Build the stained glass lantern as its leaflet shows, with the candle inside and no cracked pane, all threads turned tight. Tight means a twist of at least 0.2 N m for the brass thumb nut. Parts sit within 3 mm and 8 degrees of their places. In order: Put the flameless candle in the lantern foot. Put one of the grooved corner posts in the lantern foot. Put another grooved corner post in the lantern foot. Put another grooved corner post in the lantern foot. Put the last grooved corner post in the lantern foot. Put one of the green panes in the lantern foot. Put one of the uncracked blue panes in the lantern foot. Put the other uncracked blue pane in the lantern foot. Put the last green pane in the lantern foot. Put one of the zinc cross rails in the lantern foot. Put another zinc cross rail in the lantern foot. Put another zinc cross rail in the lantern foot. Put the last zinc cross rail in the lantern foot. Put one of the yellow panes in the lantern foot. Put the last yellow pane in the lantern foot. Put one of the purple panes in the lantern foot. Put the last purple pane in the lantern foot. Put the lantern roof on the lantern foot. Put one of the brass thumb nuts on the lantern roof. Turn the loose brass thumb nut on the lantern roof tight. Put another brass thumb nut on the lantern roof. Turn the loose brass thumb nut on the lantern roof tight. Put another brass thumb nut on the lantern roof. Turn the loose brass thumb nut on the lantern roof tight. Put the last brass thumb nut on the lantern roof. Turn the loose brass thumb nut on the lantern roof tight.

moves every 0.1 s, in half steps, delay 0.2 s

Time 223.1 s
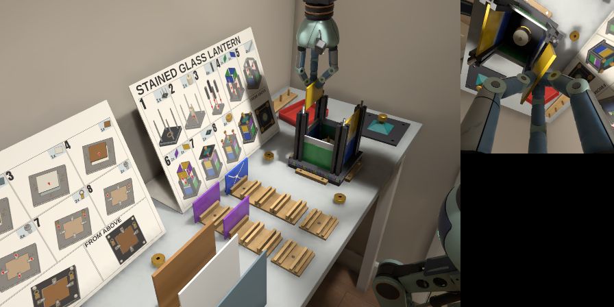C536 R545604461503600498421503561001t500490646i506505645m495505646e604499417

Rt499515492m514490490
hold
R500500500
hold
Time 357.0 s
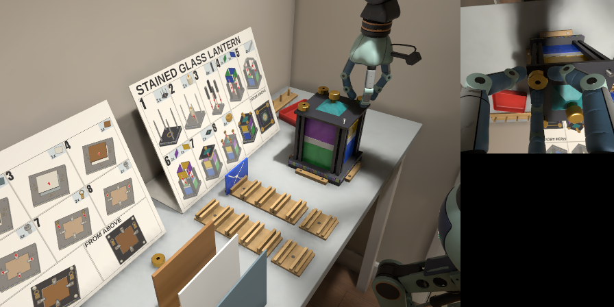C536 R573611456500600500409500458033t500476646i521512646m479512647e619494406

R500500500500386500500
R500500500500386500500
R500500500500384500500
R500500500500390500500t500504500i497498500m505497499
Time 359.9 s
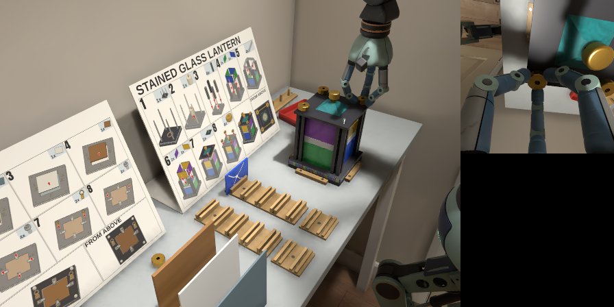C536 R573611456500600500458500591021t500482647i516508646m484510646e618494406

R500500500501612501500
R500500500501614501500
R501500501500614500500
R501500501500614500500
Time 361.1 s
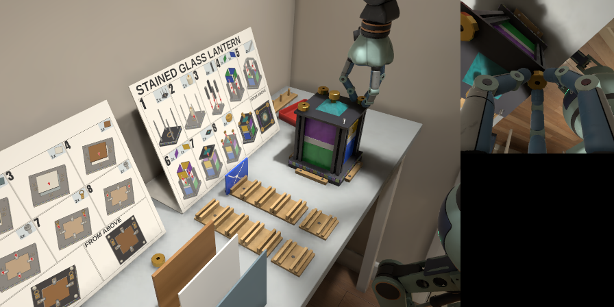C536 R573611456500600500587500451021t500482647i516509646m484510646e618494406

R500500500500392500500
R500500500500386500500i501501500
R500500500500384500500t500498500i501501500
R500500500500386500500t500499500
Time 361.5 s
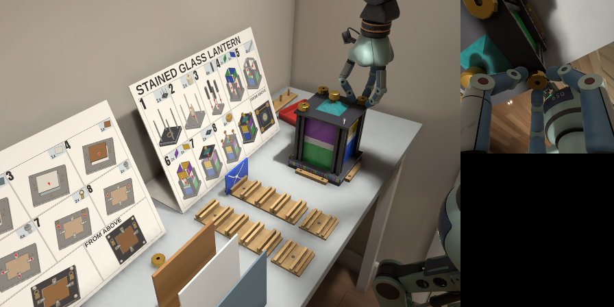C536 R573611456500600500600500496030t500477647i520511646m480512646e618494406

R500500500500386500500
R500500500500384500500
R500500500500386500500
R500500500500386500500i500501501
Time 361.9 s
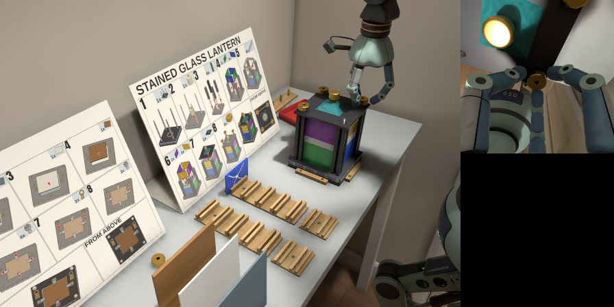C536 R573611456500600500566500575032t500475647i521511646m479512646e618494406

R500500500499388499500
R500500500499386499500
R500500500500386500500
R500500500500384500500
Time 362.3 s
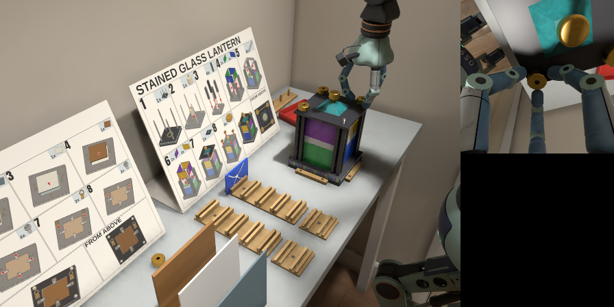C536 R573611456500600500486500599033t500475647i521512647m479512646e618494406

R500500500500384500500
R500500500500384500500
R500500500500386500500
R500500500500386500500
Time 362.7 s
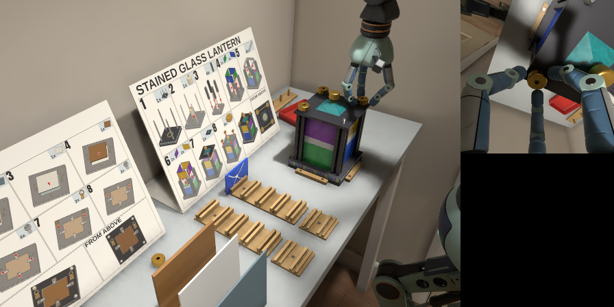C536 R573611456500600500415500553033t500475647i521512647m479512646e618494406

R500500500500384500500
R500500500500384500500
R500500500500386500500
R500500500501386499500
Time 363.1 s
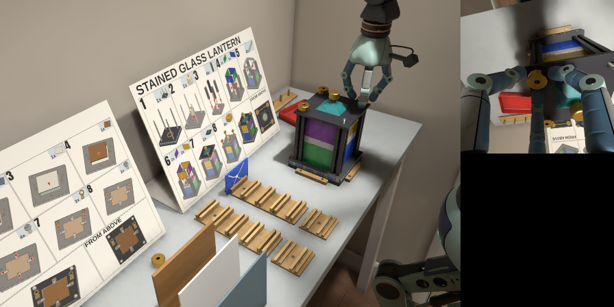C536 R573611456499600500405499469033t500475647i521512647m479512646e619494406

R500500500501384499500
R500500500500384500500
R500500500500384500500
R500500500500392500500t500506500i495497500m504498501
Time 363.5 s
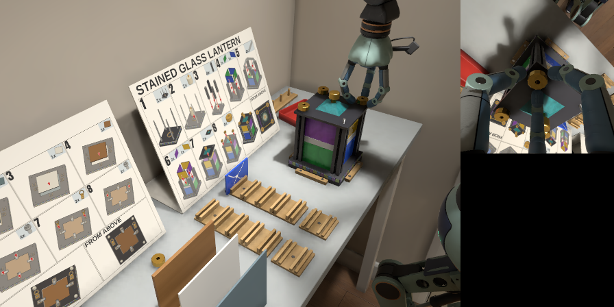C536 R573611456500600500462500407033t500475647i521512647m479512646e618494406

R500500500500420500500
R500500500500454500500i495497500m504497500
R500500500500480500500t500506500i499499500m505496500
R500500500500494500500t500501499i499499499m503498499
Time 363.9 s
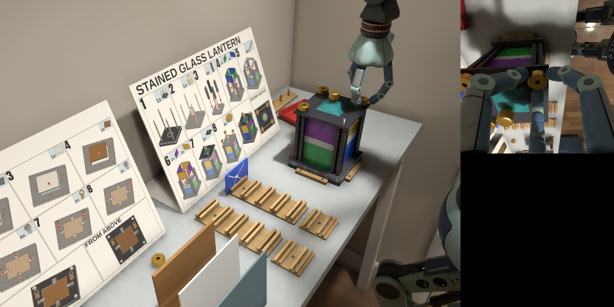C536 R573611456500600500537500407027t500479647i518511647m481511647e618494406

Rt500506497i492495496m508496496
Rt500510495i486491493m513493493
R500500500500508500500t500511495i485491492m514493492
R501498499500548500500i486492493m513493493
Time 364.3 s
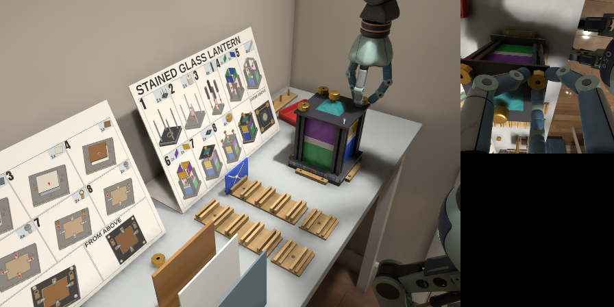C536 R573611456500600500546500411023t500481647i517510647m483510647e618494406

R501498499500592500500
R503498500500610500500t500511495i485492493m513492493
R501498499500616500500t500512494i484491491m515491492
R500498500500614500500t500514493i483490490m517490490
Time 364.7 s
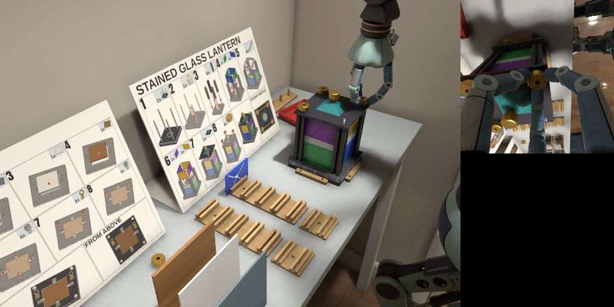C536 R573612456500600500512500401021t500482647i516509647m484510646e619494406

R500498500500616500500i482490490m518490490
R500498500500614500500
R500498500500616500500
R500498500500614500500
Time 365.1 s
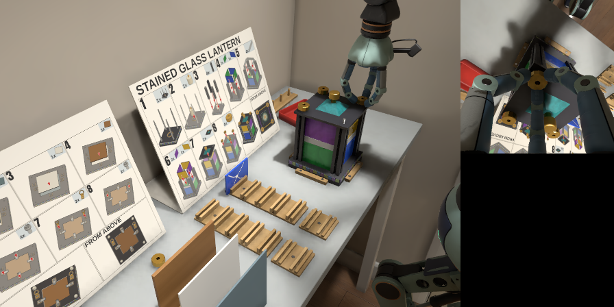C536 R573612456500600500432500427021t500482646i516509647m484509646e619494406

R500498500500614500500
R500498500500614500500
R500498500500614500500
R500498500500616500500
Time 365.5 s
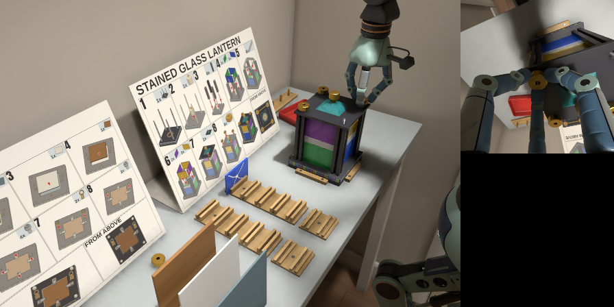C536 R573612456500600500400500506021t500482646i516510647m484509646e618494406

R501498501500614500500
R501498501501612501500
R500498500501616501500
R500498500500614500500
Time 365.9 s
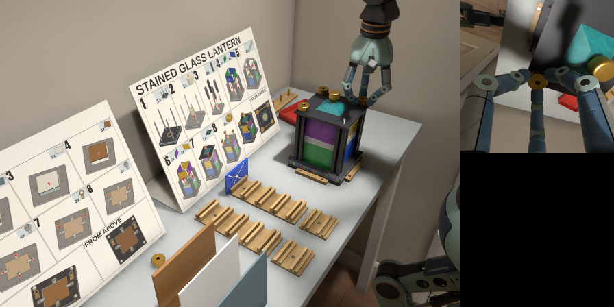C536 R573612456500600500440500580021t500482646i516509647m484509646e618494406

R501498501500614500500
R501498501500614500500
R500498500500616500500
R500498500500616500500
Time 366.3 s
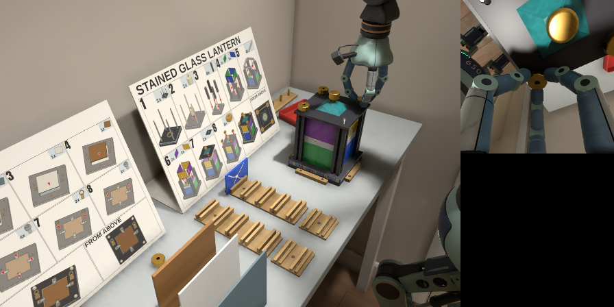C536 R573612456500600500522500597021t500482646i516509647m484509646e618494406

R503498500500616500500
R503498500500614500500
R500498500500614500500
R500498500501612499500
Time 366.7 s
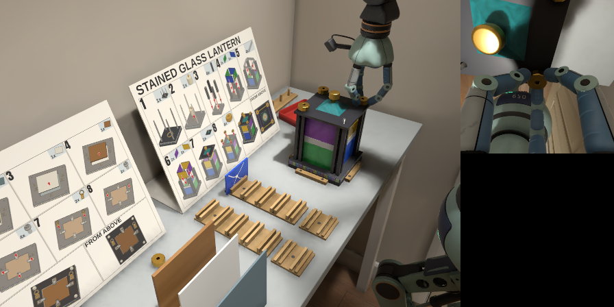C536 R573612456500600500589500545021t500482646i516509647m484509646e618494406

R501498499501606499500t500511495i486492493m513493493
R501498499500580500500t500504499i495497498m505498498
R501498501500540500500t500499500i501500500m499501500
R501498501500476500500t500497500i503502500m497502500
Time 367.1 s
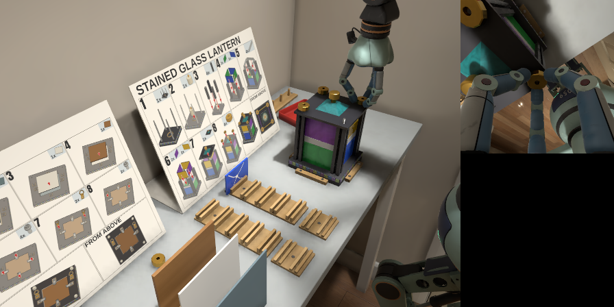C536 R573612456500600500593500463021t500482646i516509647m484509646e618494406

R500500500500420500500t500495500i504503500m496502500
R500500500500396500500
R500500500500392500500t500498500i503502500
R501500499500392500500
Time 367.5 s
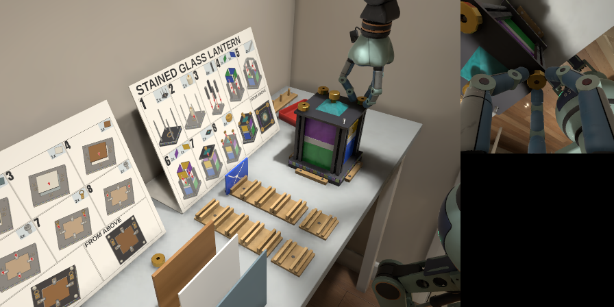C536 R573612456500600500597500474027t500478647i519510647m481511647e618494406

R501500499500390500500
R500500500500390500500
R500500500500392500500t500499500
R500500500499392499500
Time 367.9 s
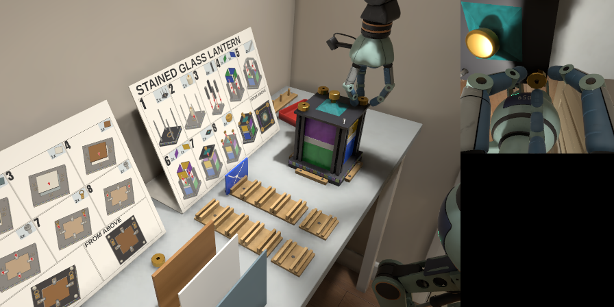C536 R573612456500600500589500545032t500476647i521512647m479512647e619494406

R500500500499390499500
R499500501500392500500
R500500500500390500500
R500500500500390500500
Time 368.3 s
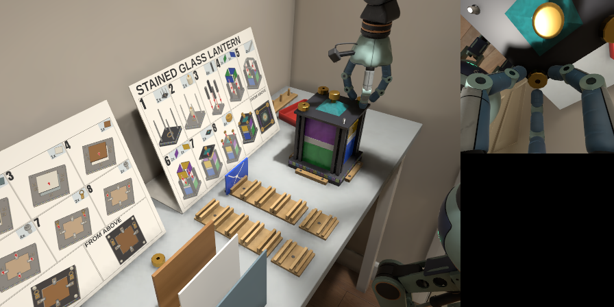C536 R573612456500600500518500598033t500475647i521512647m479512647e618494406

R500500500500392500500
R500500500499390499500
R500500500499394499500
R500500500500392500500
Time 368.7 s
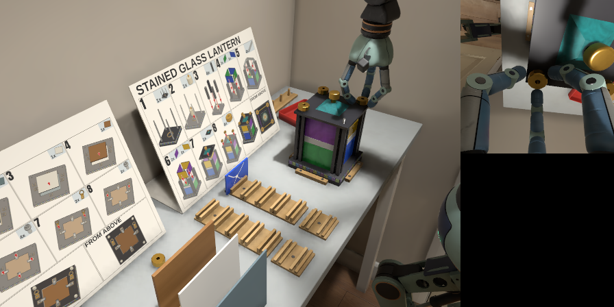C536 R573612456500600500438499579033t500475647i521512647m479512647e619494406

R500500500500392500500
R500500500500390500500
R500500500500390500500
R500500500500392500500
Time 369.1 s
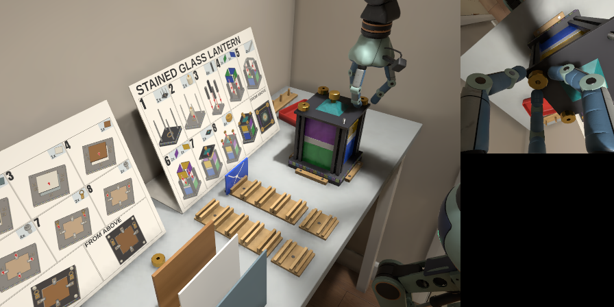C536 R573612456500600500400500509033t500475647i521512647m479512647e619494406

R500500500500392500500
R500500500500392500500
R500500500500398500500t500506500i495497500m505497500
R500500500501422499500
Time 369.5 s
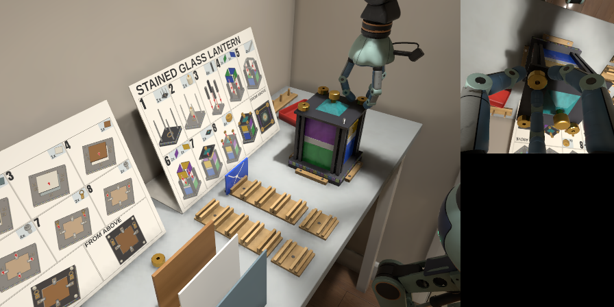C536 R573612456499600500427499432033t500475647i521512647m479512647e619494406

R500500500501454499500i495497500m505497500
R500500500500480500500t500506500i495497500m501500500
Rt500503499i496498498m505498498
Rt500508497i490494495m512495495
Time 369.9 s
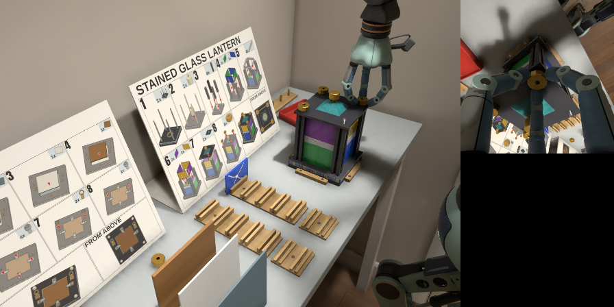C536 R573612456500600500476500403025t500480647i518510647m482509647e619494406

R500502500500500500500t500510494i487492492m516492492
Rt500510495
R500500500500508500500
R500500500500548500500m514493493
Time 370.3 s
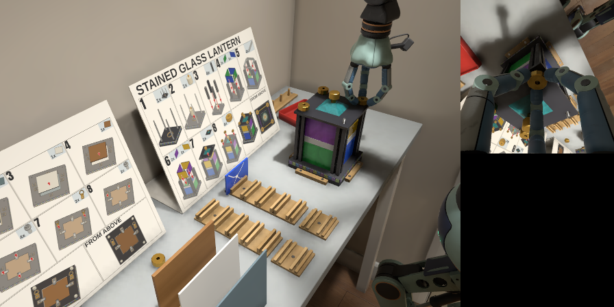C536 R573612456500600500478500402022t500482647i516510647m483509647e618494406

R500500500500592500500
R500500497500612500500i486493493m514492493
R500500497500614500500t500511495i484492492m515490492
R500500500500616500500t500513494i482492491m517489491
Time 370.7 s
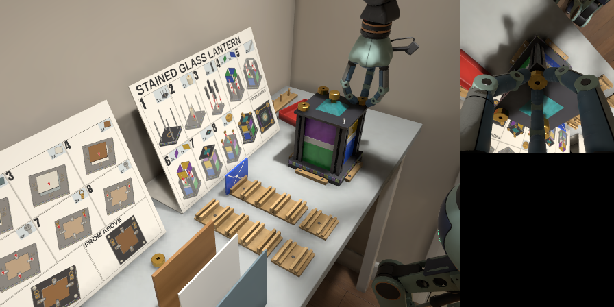C536 R573612456500600500445500417021t500482646i517509646m484510647e618494406

R500500500500618500500t500514493i482491490m518489489
R500500500500616500500m517489490
R500500500500616500500
R500500500500618500500
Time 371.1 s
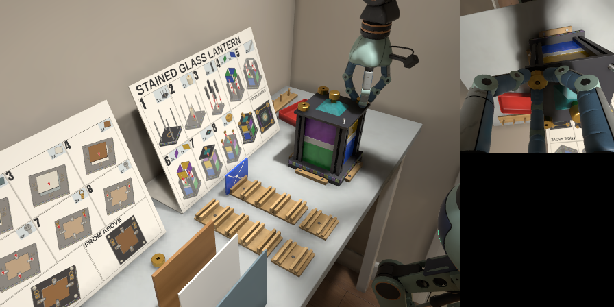C536 R573612456500600500401500489021t500482646i516508646m484509647e618494406

R500498500500618500500
R500498500501618501500t500513494i481492490
R500500500501618501500
R500500500500614500500
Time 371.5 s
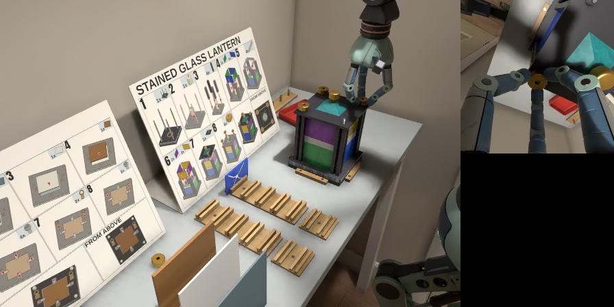C536 R573612456500600500428500570021t500482646i517508646m484509646e618494406

R500500500500616500500
R500500500500616500500
R500500500501614501500
R500500500501594501500
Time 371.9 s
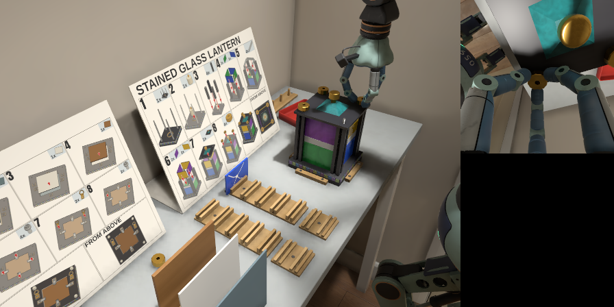C536 R573612456500600500508500600021t500482646i516509646m484509646e618494406

R500498500500572500500i481493490m516488490
R500500500500558500500t500509496i485496494m510490494
R500500500500550500500t500510496i484497493m511489493
R500498500500544500500t500511495i482496492m513487492
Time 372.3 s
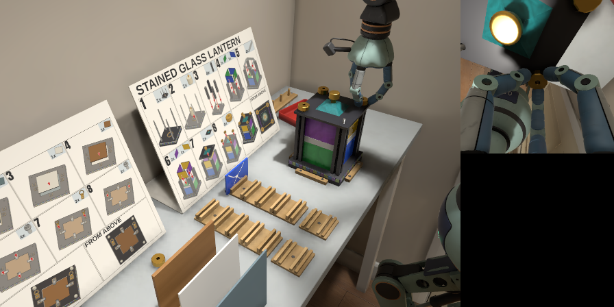C536 R573612456500600500572500570021t500482646i517508646m485510646e618494406

R500500500500536500500t500513494i480495490m514486491
R500500500500520500500i479495490m515485490
Rm514485490
R500500500500502500500
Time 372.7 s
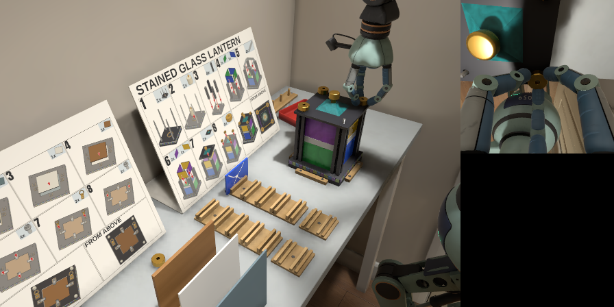C536 R573612456500600500591500542021t500482646i517508646m485510646e618494406

hold
R500500500500502500500t500516492i476494488m517482488
R500500500500510500500t500520489i471491483m522479483
R501500499500518500500t500521489i470491482m523479482
R501498499500520500500
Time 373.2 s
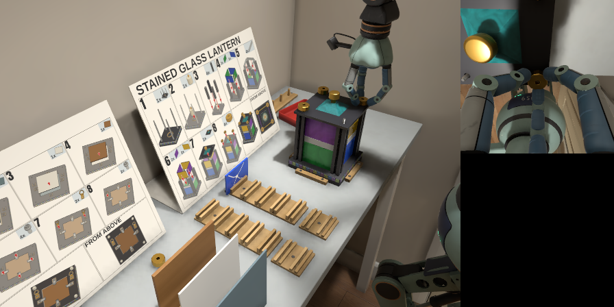C536 R573612456500600500592500540021t500482646i517508646m485510646e618494406

R500498500500520500500m522479482
R500500500500520500500t501521488i469491481m522478482
R500498500500520500500
R500498500500518500500
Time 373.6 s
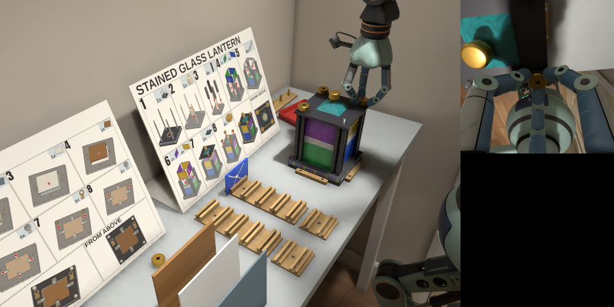C536 R573612456500600500596500527020t500482646i517508646m485510646e618494406

R500498500500518500500
R503498500500518500500
R503498500500518500500i469492481m521477481
R500498500500516500500
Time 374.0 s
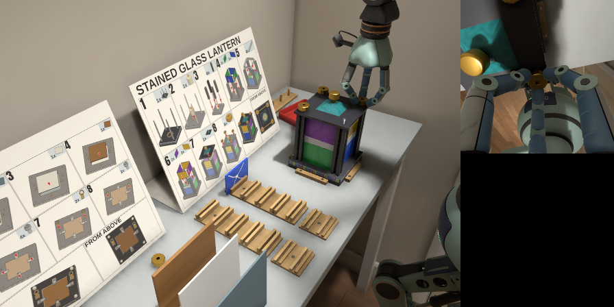C536 R573612456500600500599500514020t500482646i517508646m485510646e618494406

R500498500500516500500
R500498500500516500500
R500498500500514500500
R501498501500514500500t501521489i468493481m521476482
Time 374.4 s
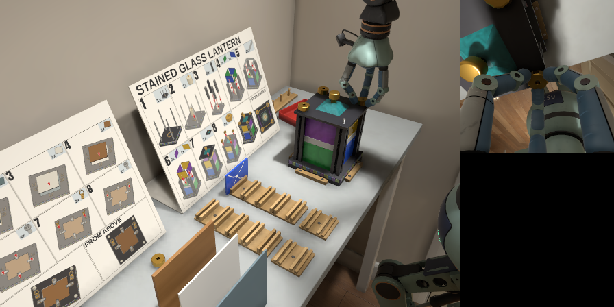C536 R573612456500600500600500502020t500482646i517508646m485510646e618494406

R501498501500514500500
R500498500500514500500
R500500500500514500500
hold
